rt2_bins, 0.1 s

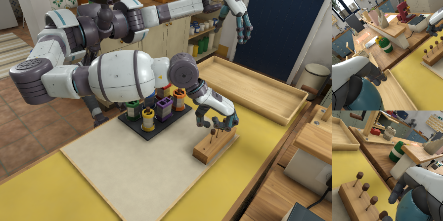R 924 -32 127, 4 2 -100, 81 59 4, 16, tips 24 33 133, 25 84 135, 9 54 93. L 673 323 295, 0 0 -100, -100 4 0, 119, tips 21 14 152, 30 -130 154, 6 -130 154. Camera 1202 -523 651, -56 52 -64, 66 75 4

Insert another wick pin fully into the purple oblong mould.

0 128 128 123 128 128 128 234 128 129 128 128 127 128 128 128 128 128 128 128 128 128 128 0 128 128 128 128 128 128 128 128 128
